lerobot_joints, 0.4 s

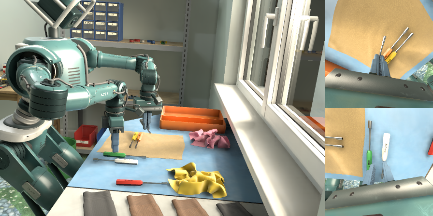R joints 87 61 -95 134 83 -85 54, 324 -211 793, 1 0 -100, 33 -94 0, 23. L joints 85 18 -89 101 85 -90 14, 408 10 800, 0 0 -100, -93 -36 0, 4. Torso joints 263. Base. Camera 541 -1229 1242, -6 96 -28, 100 7 6
{"right_j1.pos": 86.7, "right_j2.pos": 61.4, "right_j3.pos": -94.8, "right_j4.pos": 134.2, "right_j5.pos": 82.9, "right_j6.pos": -85.2, "right_j7.pos": 53.9, "right_grip.pos": 20, "left_j1.pos": 84.8, "left_j2.pos": 17.8, "left_j3.pos": -89.4, "left_j4.pos": 100.6, "left_j5.pos": 84.9, "left_j6.pos": -90.0, "left_j7.pos": 14.1, "left_grip.pos": 3, "t1.pos": 262.9, "forward.pos": 0.0, "left.pos": 0.0, "turn_left.pos": 0.0}

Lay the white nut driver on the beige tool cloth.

{"right_j1.pos": 84.9, "right_j2.pos": 64.6, "right_j3.pos": -95.3, "right_j4.pos": 135.4, "right_j5.pos": 81.0, "right_j6.pos": -84.3, "right_j7.pos": 64.5, "right_grip.pos": 20, "left_j1.pos": 84.6, "left_j2.pos": 11.8, "left_j3.pos": -90.8, "left_j4.pos": 96.9, "left_j5.pos": 84.2, "left_j6.pos": -88.5, "left_j7.pos": 2.0, "left_grip.pos": 0, "t1.pos": 264.5, "forward.pos": -0.2, "left.pos": 0.1, "turn_left.pos": 0.0}
